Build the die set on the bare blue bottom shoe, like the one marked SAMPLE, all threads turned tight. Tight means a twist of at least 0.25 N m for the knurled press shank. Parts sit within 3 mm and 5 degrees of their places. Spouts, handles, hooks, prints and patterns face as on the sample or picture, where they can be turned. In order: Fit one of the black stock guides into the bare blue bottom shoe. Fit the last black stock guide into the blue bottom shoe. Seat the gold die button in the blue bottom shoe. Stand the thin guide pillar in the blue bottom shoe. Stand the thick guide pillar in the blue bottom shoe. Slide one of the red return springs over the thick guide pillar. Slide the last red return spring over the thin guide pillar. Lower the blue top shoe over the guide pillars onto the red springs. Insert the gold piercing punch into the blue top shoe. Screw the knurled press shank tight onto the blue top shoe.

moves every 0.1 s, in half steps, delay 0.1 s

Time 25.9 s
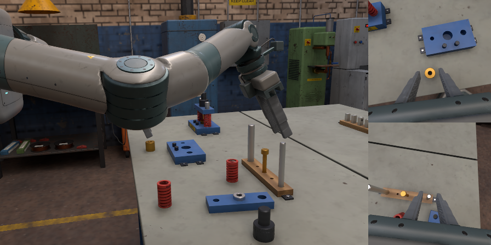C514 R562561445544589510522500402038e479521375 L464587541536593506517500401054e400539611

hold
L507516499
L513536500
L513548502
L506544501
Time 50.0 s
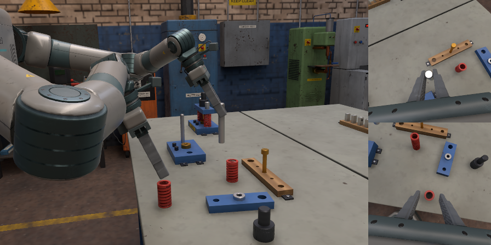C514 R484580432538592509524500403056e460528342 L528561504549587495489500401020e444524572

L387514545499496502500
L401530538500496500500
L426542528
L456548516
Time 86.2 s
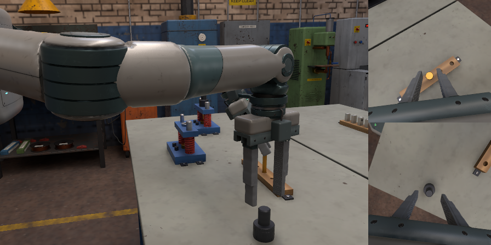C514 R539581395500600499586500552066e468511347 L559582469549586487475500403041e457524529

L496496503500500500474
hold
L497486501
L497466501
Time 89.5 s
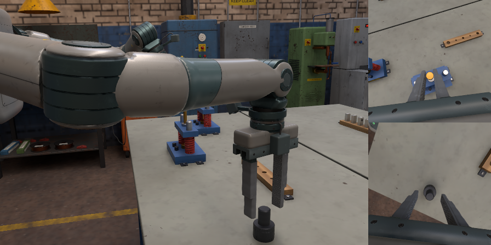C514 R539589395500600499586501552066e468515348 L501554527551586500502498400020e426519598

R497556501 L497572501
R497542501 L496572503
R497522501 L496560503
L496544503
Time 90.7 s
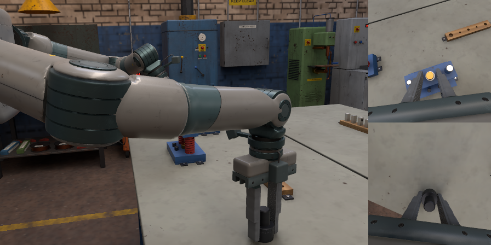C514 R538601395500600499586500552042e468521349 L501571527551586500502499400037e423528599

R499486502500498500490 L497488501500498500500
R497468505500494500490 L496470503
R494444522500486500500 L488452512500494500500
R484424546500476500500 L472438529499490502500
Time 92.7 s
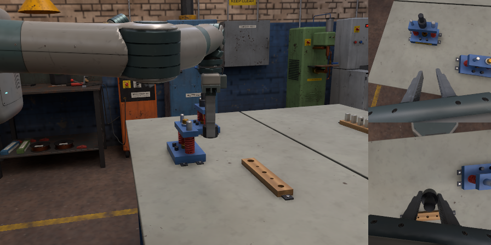C514 R516567470499600500499500600042e485506389 L463546583537591520548500412037e380508626

R461474624501454498500
R459476625502454501500 L499498497500500500500
R459478625502454501500
R459482625503454499500
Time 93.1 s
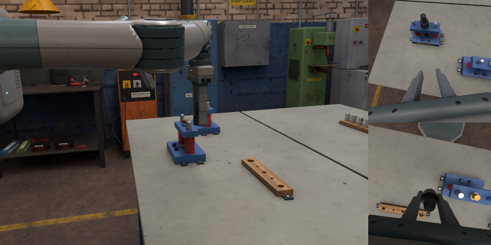C514 R510563492499600500472500596042e486503408 L464547584537591521549500413037e380508626

R461486624501454498500
R461490624501454498500
R462498617501458498500 L497496496
R466508606503464499500
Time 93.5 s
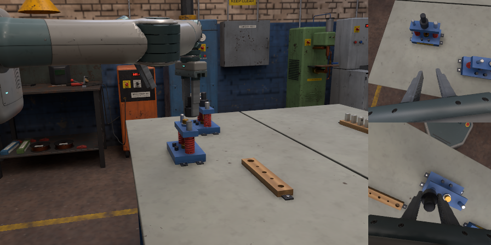C514 R503562513499600499447500585042e484501428 L464547584536591521549500413037e380508626

R472520580503472499500
R482532547503480499500
R490530520501488498500
R496520503
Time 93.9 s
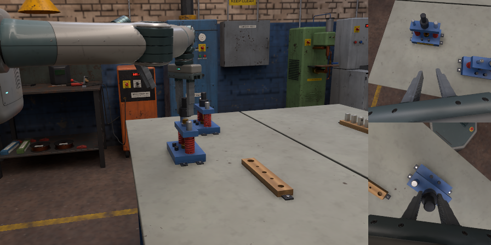C514 R499566527500600500434500575042e480502443 L464547584537591521549500413037e380508626

hold
hold
hold
hold
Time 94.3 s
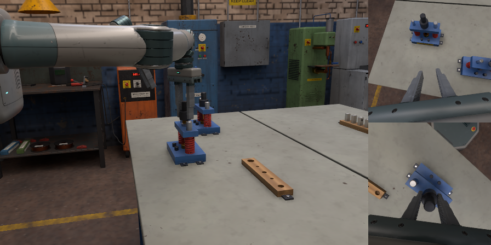C514 R499568527500600500433500574042e479504443 L464547584537591521549500413037e380508626

hold
R498494495 L498498495
R499494493 L499498493
hold
L499496493
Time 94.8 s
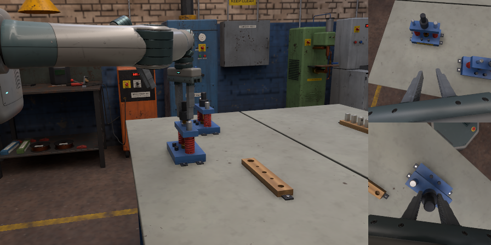C514 R499568527500600500433500574042e479504443 L464547584537591521549500413037e380509626

hold
L497496496
hold
R497496496
R497498496
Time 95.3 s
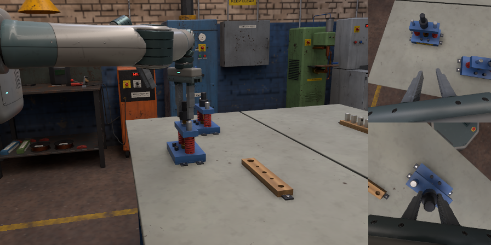C514 R499568526500600500433500574042e479504443 L464547584537591521549500413037e381509626

R499504497
R499508497
R499508497
R496508498
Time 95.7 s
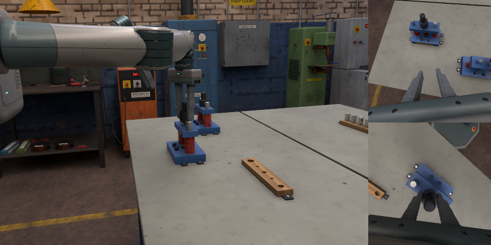C514 R499569526500600500433500574042e479504443 L464547583537591521549500413037e381509626

R496508498
R496508498
R497508496
R497508496
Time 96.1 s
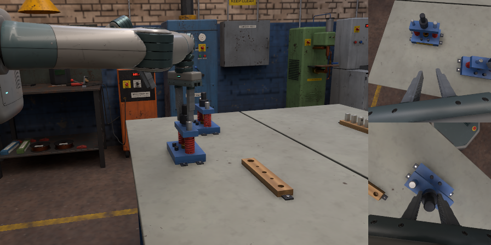C514 R499571526500600500433500574042e479506443 L464547584537591521549500413037e381509626

R497510496
R499508497
R499510497
R499512497
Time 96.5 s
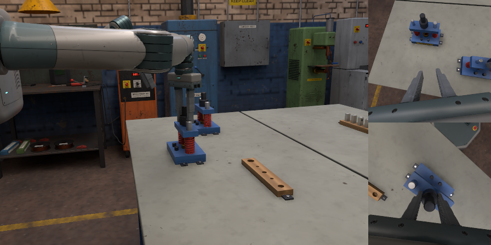C514 R499572526501600500433500574042e479506443 L464547583537591521549500413037e381508626

hold
hold
R499512497500546500500
R499512497500590500500
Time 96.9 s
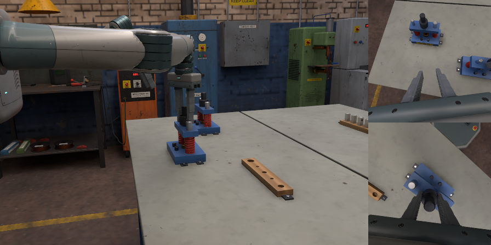C514 R499572526500600500433500575042e479507443 L464547583537591521549500413037e381509626

R499512497500626500500
R499512497500638500500
R499512497500642500500
R499512497500642500500
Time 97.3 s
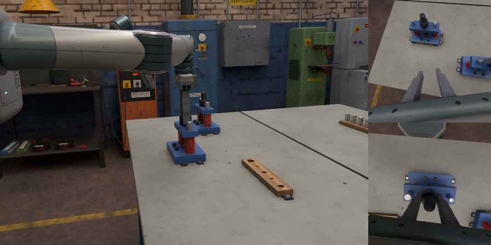C514 R499572526500600500496500600042e479507444 L464547583537591521549500413037e381509626

R500512496500642500500e496526500
R500512496500642500500e496526500
R500512496500642500500
R500512496500640500500
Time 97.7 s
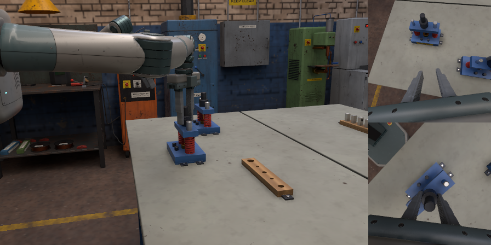C514 R499573527500600500571500570042e479509444 L464547584537591521549500413037e381509626

R500512496500640500500
R498512495500642500500
R498512495500642500500
R498512495500642500500
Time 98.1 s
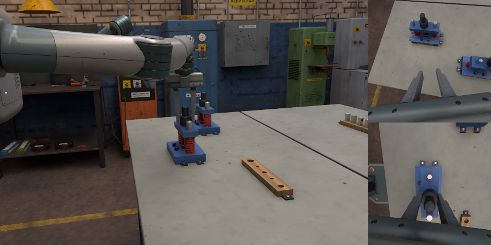C514 R499573527500600500600500496042e478511444 L464547583537591521549500413037e381509626

R498512495500642500500 L499498497
R498512495500642500500
R498512495500642500500e494530504
R497512496500642500500
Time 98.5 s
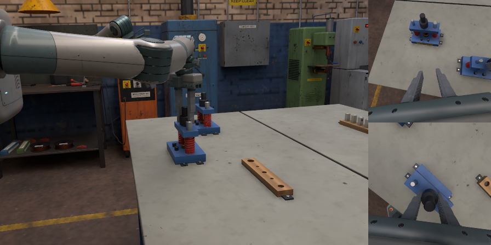C514 R499573527500600500565500424042e478513444 L464547583537591521549500413037e381509626

R497512496500642500500
R497512496500642500500
R497512496500640500500
R497512496500640500500
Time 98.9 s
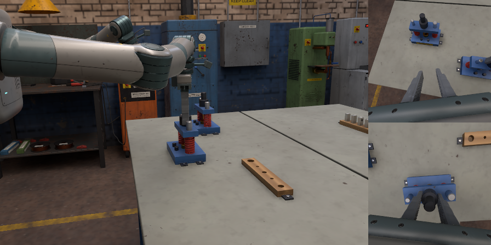C514 R499573526500600500489500401042e477516445 L464547583537591521549500413037e381509626

R497512496500642500500
R497512496500642500500
R497512496500642500500
R497512496500634500500e488534510
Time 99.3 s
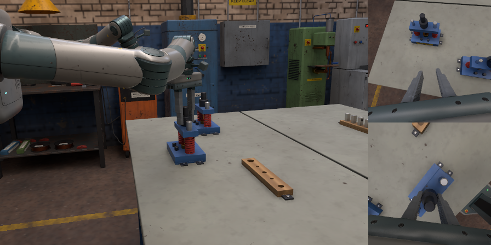C514 R499573526500600500420500440042e477519445 L464547583537591521549500413037e381509626

R497512496500596500500
R497512496500552500500
hold
hold
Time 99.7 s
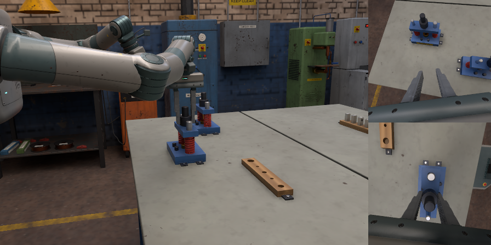C514 R499573526500600500401500487042e476522446 L464547583537591521549500413037e381509626

hold
R499496497
hold
hold
hold
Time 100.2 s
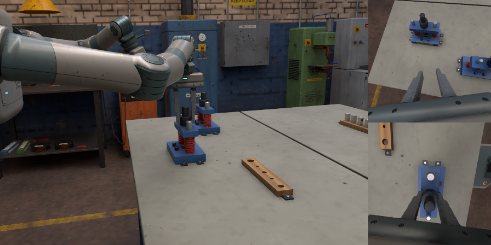C514 R499573526500600500401500488042e476522446 L464547584536591521549500413037e381509626

R497496496
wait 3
R497496496500500500510
hold
R497498496
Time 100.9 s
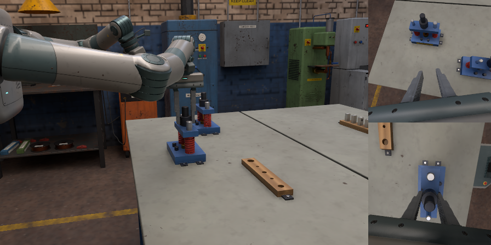C514 R499573526500600500401500488052e476522446 L464547584537591521549500413037e381509626

R499504497500474500500
R498512499500432500500
R499512497500394500500
R498506499500374500500
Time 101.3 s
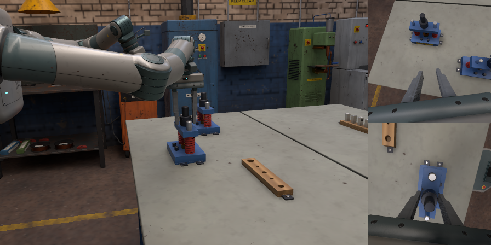C514 R499573526500600500403500475052e476522445 L464547583537591521549500413037e381509626

R499500497500370500500
R499496497500368500500
R497496496502368501500
R497496496502368501500
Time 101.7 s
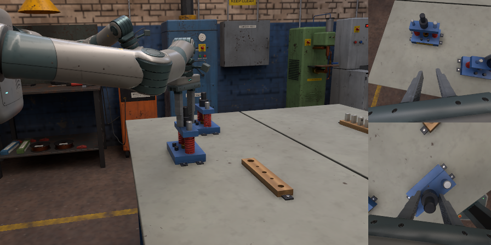C514 R499574526500600500446500416052e477519445 L464547583537591521549500413037e381509626

R499496497502370501500
R499496497500370500500
R499496497500368500500
R497494496501368498500e502488501
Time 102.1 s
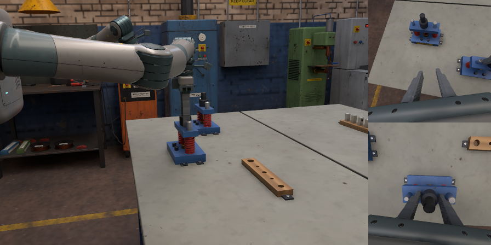C514 R499574526500600500520500402052e478515444 L464547583537591521549500413037e381509626

R497496496502368501500
R497496496502368501500
R499496497500368500500
R498494499501368498500
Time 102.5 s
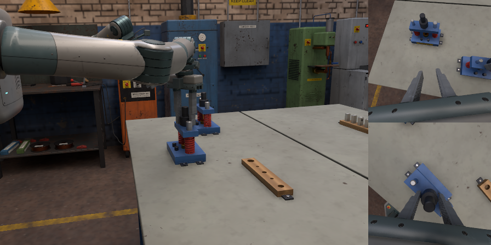C514 R499574526500600500583500444052e478513444 L464547583537591521549500413037e381509626

R498494499500368500500
R496496498500368500500
R497496496500368500500
R497496496502368501500
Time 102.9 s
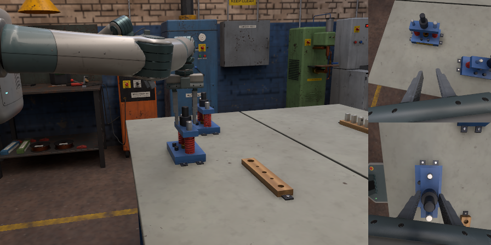C514 R499573526500600499598500518052e479510444 L464547583537591521549500413037e381509626

R499496497502370501500e499498506
R499496497500370500500
R496496498500368500500
R496496498500368500500
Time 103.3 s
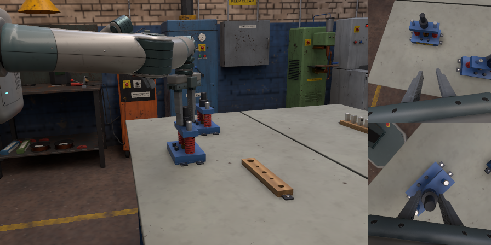C514 R499573526500600500558500581052e479509443 L464547583537591521549500413037e381509626

R497496496500394500500
R499496497500438500500
R499498497500474500500
hold
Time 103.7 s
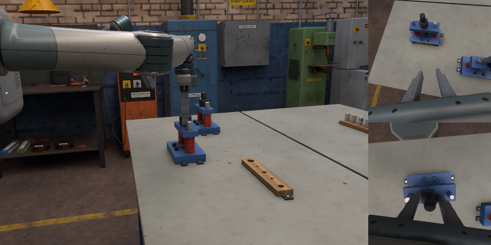C514 R499573526500600500498500600052e479508443 L464547583537591521549500413037e381509626

hold
hold
R497498496500502500460
R497498496500500500460
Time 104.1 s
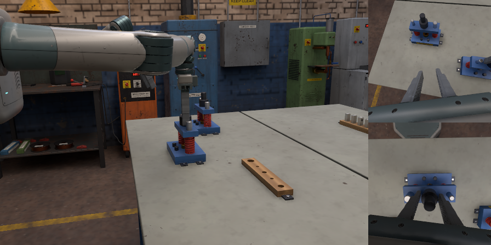C514 R499573526500600500495500600052e479508443 L464547583537591521549500413037e381509626

R497498496500500500460
R497498496500500500490
R497498496500510500490
R497498496500548500490
R497498496500588500500
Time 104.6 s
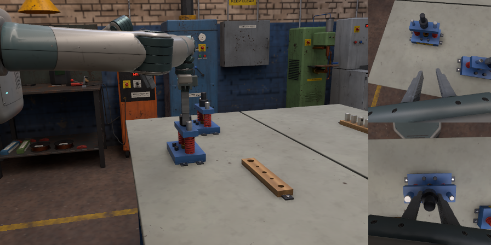C514 R499573526500600500496500600042e479508443 L464547584537591521549500413037e381509626

R497498496500618500500
R497498496500628500500
R497498496500632500500e496516507
R499498497500632500500
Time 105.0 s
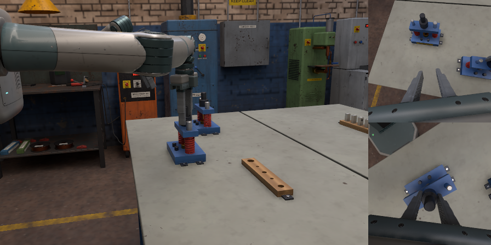C514 R499573526500600500552500585042e479508443 L464547583537591521549500413037e381509626

R499498497500632500500
R499498497500632500500
R499498497500632500500
R499498497500632500500
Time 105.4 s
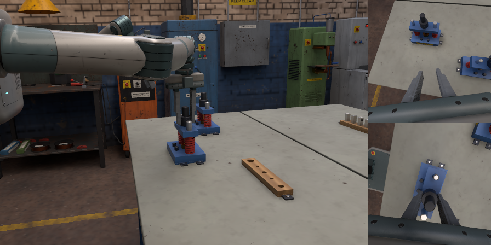C514 R499573526500600500597500525042e479511443 L464547583537591521549500413037e381509626

R499498497500632500500
R497498496500632500500
R497498496500632500500e495518511
R499498497499632502500
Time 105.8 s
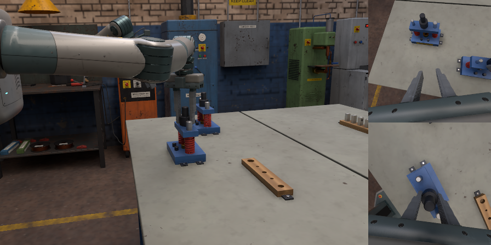C514 R499573526500600500587500450042e479512443 L464547583537591521549500413037e381509626

R499498497499632502500
R497498496499632502500
R497498496500632500500
R497498496500632500500
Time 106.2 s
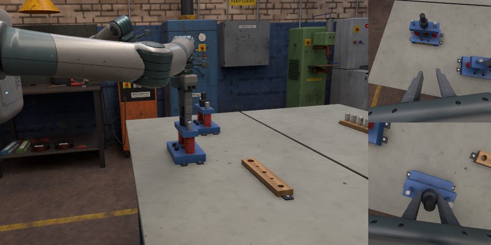C514 R499573526500600500527500404042e478515444 L464547583537591521549500413037e381509626

R499496497500634500500
R499496497500634500500
R499496497500632500500
R499496497500632500500e491520513
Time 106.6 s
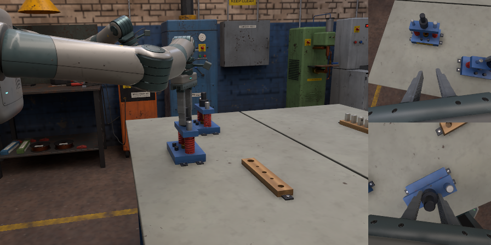C514 R499573526500600500451500413042e477517444 L464547584537591521549500413037e381509626

R499496497500632500500
R497496496500622500500
R497496496500584500500
R497496496500544500500
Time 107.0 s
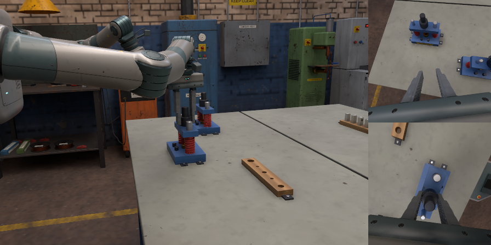C514 R499573526500600500404500471042e476521445 L464547584537591521549500413037e381509626

hold
hold
hold
R497496496500500500510
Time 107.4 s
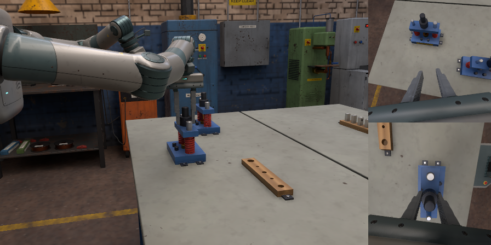C514 R499573526500600500401500490042e476522445 L464547584537591521549500413037e381509626

hold
hold
R499498497500472500500
R499498497500430500500
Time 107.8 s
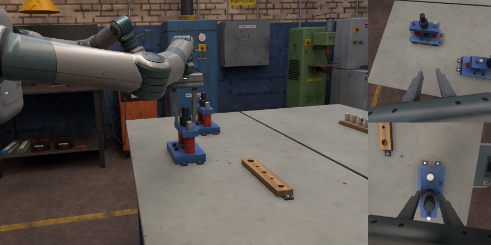C514 R499573526500600500401500490052e476521445 L464547583537591521549500413037e381509626

R499498497500392500500
R499498497500374500500
R497498496502368501500
R497498496502368501500
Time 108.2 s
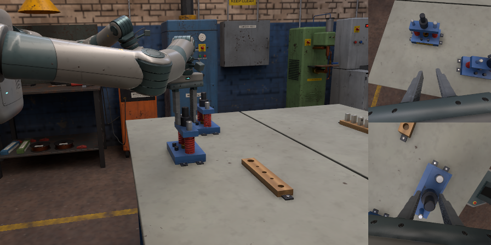C514 R499573526500600500418500443052e477519445 L464547583537591521549500413037e381509626

R497498496500368500500
R499498497500368500500
R499498497500366500500e500488504
R499496497500366500500
